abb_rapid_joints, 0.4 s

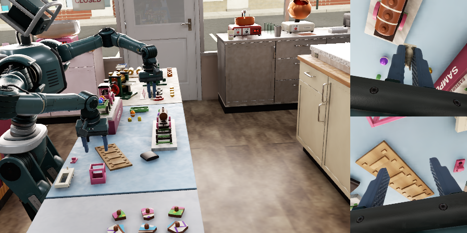R joints 101 81 -117 132 -89 65 137, 311 -262 937, 0 26 -96, -100 -2 0, 62. L joints 105 35 -111 87 -77 80 -32, 516 187 1006, -1 1 -100, -98 -17 1, 12. Torso joints 430. Base. Camera 591 -1632 1508, 2 95 -32, 100 -3 -5
T_ROB_R: MoveAbsJ [101.4,81.2,-117.4,132.1,-89.1,65.4,137.1], vmax, fine, tool0;
T_ROB_R: g_MoveTo 62.0;
T_ROB_L: MoveAbsJ [105.1,35.4,-110.7,87.2,-76.9,79.6,-31.8], vmax, fine, tool0;
T_ROB_L: g_MoveTo 11.7;
Set_torso [430.1];
Set_base [0.0,0.0,0.0];

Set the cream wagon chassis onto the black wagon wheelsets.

T_ROB_R: MoveAbsJ [99.1,107.8,-117.5,136.6,-87.4,70.5,114.7], vmax, fine, tool0;
T_ROB_L: MoveAbsJ [98.1,20.6,-108.7,72.3,-77.4,77.7,-39.2], vmax, fine, tool0;
T_ROB_L: g_MoveTo 8.9;
Set_base [-0.2,0.0,0.0];
